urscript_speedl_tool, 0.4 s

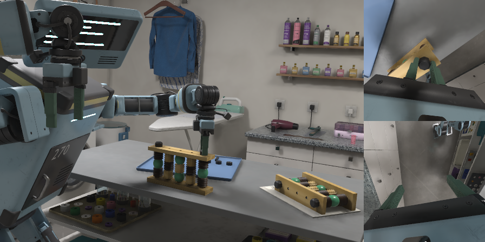R -252 145 900, 0 100 0, 22 0 97, 110. L 97 339 1475, 0 100 0, 9 0 -100, 29. Base. Camera 1338, 1 15 99, 100 -4 0

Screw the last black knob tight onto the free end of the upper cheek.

speedl(in_tool([0.000, 0.000, 0.000, 0.00, 0.00, 0.00]), a=5) # right
rq_move(0) # right
speedl(in_tool([0.000, 0.000, 0.000, 0.00, 0.00, 0.25]), a=5) # left
rq_move(220) # left
set_base([0.000, 0.000, 0.000])
